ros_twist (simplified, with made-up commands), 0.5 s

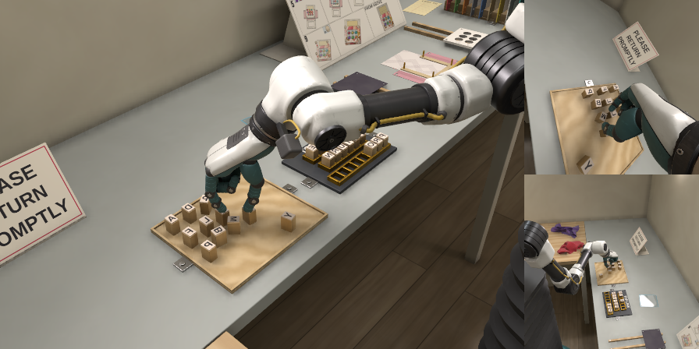R 532 -335 59, -1 0 -100, 91 -42 -1, 14, tips 15 27 124, 15 67 125, 7 44 74, -10 40 66, -22 39 59. Base. Camera 737 274 604, -31 -74 -60, -91 41 -3

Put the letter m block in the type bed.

twist: {linear: {x: 0.009, y: 0.003, z: -0.004}, angular: {x: 0.01, y: -0.01, z: 0.02}}
gripper: {position: 0.014}
thumb: {thumb_x: 0.000, thumb_y: 0.000, thumb_z: 0.000}
index: {index_x: 0.000, index_y: 0.000, index_z: 0.000}
middle: {middle_x: 0.000, middle_y: 0.000, middle_z: 0.000}
ring: {ring_x: 0.000, ring_y: 0.000, ring_z: 0.000}
little: {little_x: 0.000, little_y: 0.000, little_z: 0.000}
cmd_vel: {linear: {x: 0.000, y: 0.000}, angular: {z: 0.000}}
